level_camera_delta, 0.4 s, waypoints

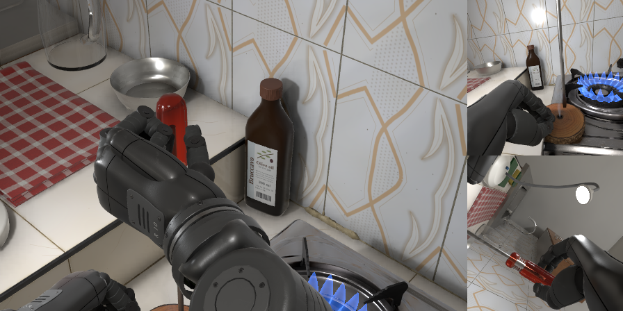R -53 331 459, 16 1 99, -99 -3 16, 17, tips 16 31 124, 24 63 125, 7 63 126, -10 43 56, -22 41 51. L -103 595 455, 63 76 14, -26 38 -89, 0, tips 14 -42 123, 22 -51 126, 4 -50 125, -13 -51 122, -28 -53 109. Base. Camera 626, 0 61 79, 100 0 0

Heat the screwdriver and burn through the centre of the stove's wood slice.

R485510500500497500485t502525491i497488495m499487495 L500504499499500500500t500498499i499502500m500500500r500500500
